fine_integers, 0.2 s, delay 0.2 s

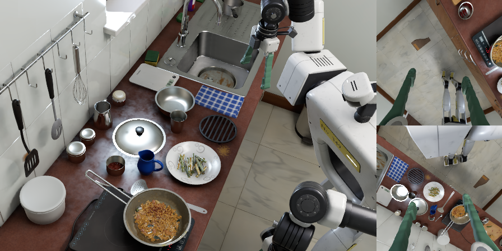R 304 -313 1394, -1 1 -100, 0 100 1, 124. L 573 291 1229, -1 0 -100, 0 -100 0, 124. Camera 1079 616 2298, -36 -61 -71, -91 40 12
30437,-31259,139442,12,-31313,-95,12400,57262,29087,122855,31413,11,-220,12400

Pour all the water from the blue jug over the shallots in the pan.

30364,-31196,135766,0,-31307,-89,12400,57226,29074,119228,31402,2,-225,12400
